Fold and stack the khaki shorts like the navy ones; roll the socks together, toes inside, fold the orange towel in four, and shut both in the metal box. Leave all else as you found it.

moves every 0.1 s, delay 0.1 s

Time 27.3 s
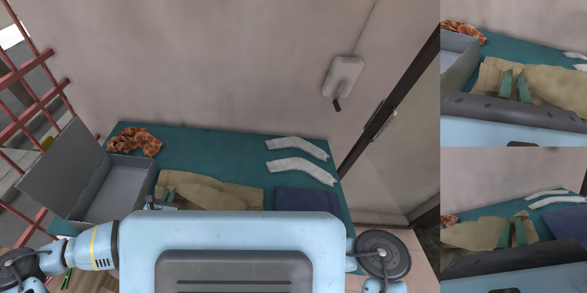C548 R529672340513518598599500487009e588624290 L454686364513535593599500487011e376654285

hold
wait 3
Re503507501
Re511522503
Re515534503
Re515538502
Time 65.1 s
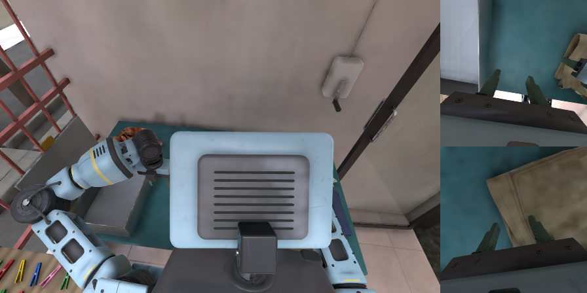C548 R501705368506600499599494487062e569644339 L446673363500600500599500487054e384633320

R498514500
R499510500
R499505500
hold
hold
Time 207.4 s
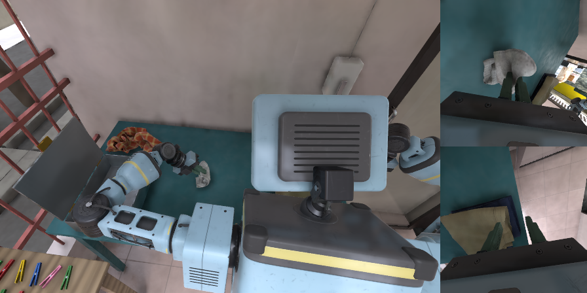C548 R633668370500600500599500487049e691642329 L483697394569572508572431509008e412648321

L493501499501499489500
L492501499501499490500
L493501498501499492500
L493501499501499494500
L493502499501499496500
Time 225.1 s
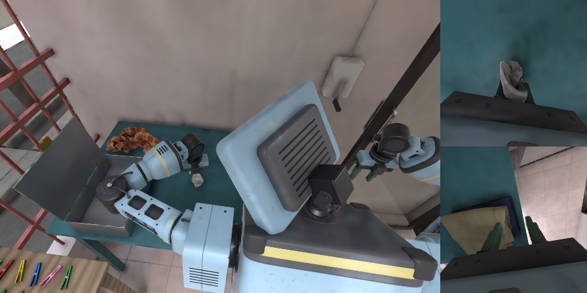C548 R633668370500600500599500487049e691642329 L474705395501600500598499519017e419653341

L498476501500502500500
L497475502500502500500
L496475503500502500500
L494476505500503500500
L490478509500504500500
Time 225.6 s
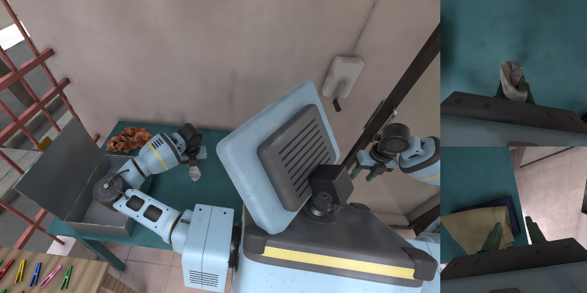C548 R633668370500600500599500487049e691642329 L472691394500600500599500515017e418650341

L486478513500504500505
L483480516500504501500
L482482517500503501500
L483483517500503500500
L485484515501503500500
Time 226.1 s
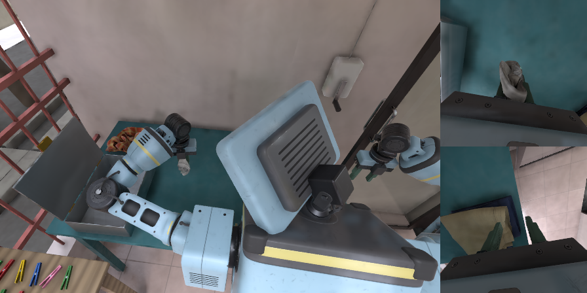C548 R633668370500600500599500487049e691642329 L462680393500600500600500508016e416647336

L487487511501503500500
L493493506
L498498502
hold
hold
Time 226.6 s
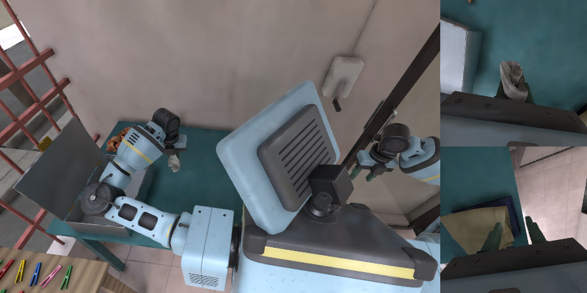C548 R633668370500600500599500487049e691642329 L455674393500600501600500504016e415646332

L491498510500501500500
L481497520500502500500
L477497524500502500500
L478497524500502501500
L480498522500502501500
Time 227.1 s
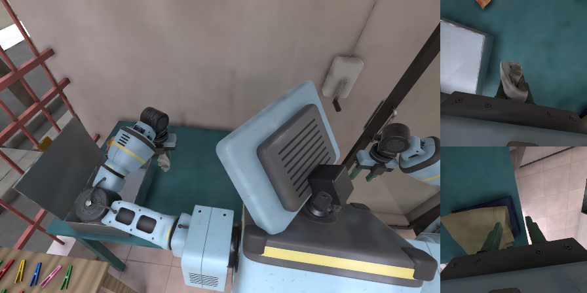C548 R633668370500600500599500487049e691642329 L443673393500600500600500502016e414646328

L480499522500502500500
L480499521501502500500
L480499521501502500500
L481500520
L482500520500502500500
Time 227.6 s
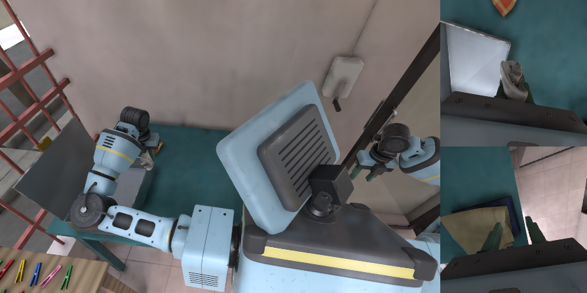C548 R633668370500600500599500487049e691642329 L427673393500600500600500498016e412646323

L482502521
L481504521500502501500
L480506522500502501500
L481508522501502500500
L482511521501502500500
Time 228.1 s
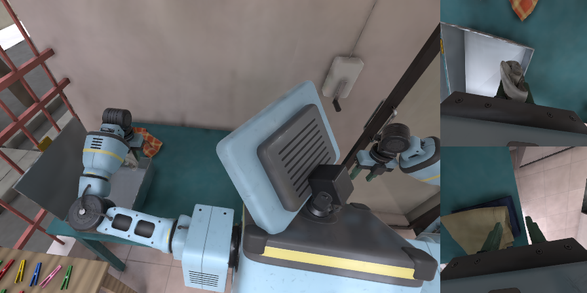C548 R633668370500600500599500487049e691642329 L412675393500600500600500495016e412645321

L484513518500502500500
L488514513500502500500
L492515509
L496517505
L498520502
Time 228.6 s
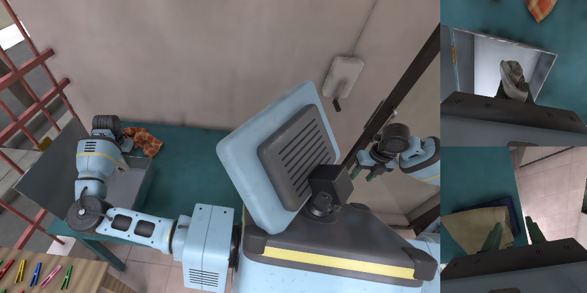C548 R633668370500600500599500487049e691642329 L401682394500600500600500492016e412646320

L498523501
L499524501
L500524500
L500522500
Re499500500 L501518499e499504499
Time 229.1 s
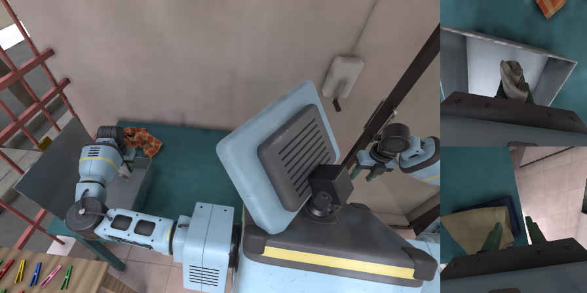C548 R633668370500600500599500487049e691642329 L401695393500600500600500492016e411646318

L502515497499500499500
L504513496498500498500
L505513494497501498500
L505512493497501498500
L505510493497500497500
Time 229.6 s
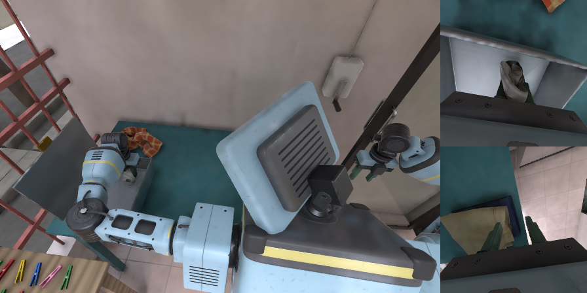C548 R633668370500600500599500487049e691642329 L403703393504600499600496492016e411647317

L505507494497500497500
L504506495497500497500
L503506496497500497500
L503505496496500497500
L503504496496500497500
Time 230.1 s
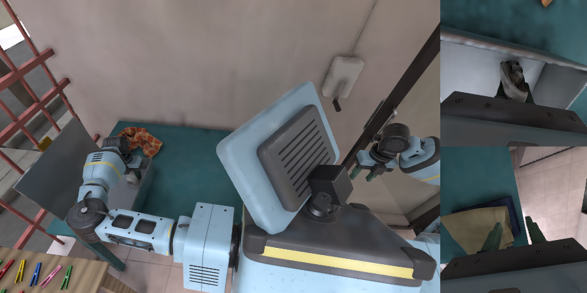C548 R633668370500600500599500487049e691642329 L407707393512599500599488492016e411647317

L503503497496500497500
L502502498
hold
hold
hold
L499500502499500500510
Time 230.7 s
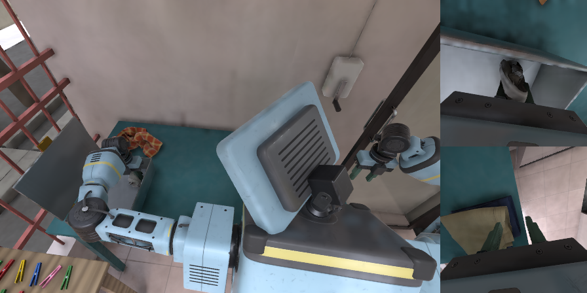C548 R633668370500600500599500487049e691642329 L408708393517598499598483492016e411647318

L497500504499500499518
L496499505
L495499506499500500519
L495499507500501500500
L495500507501500500523
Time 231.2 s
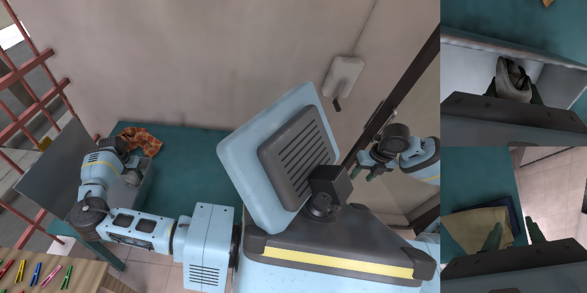C548 R633668370500600500599500487049e691642329 L406707393519598499598481492048e412648319

L493500509501500501500
L492500509501500502521
L493500509502500502500
L494500508502500501511
L495499507
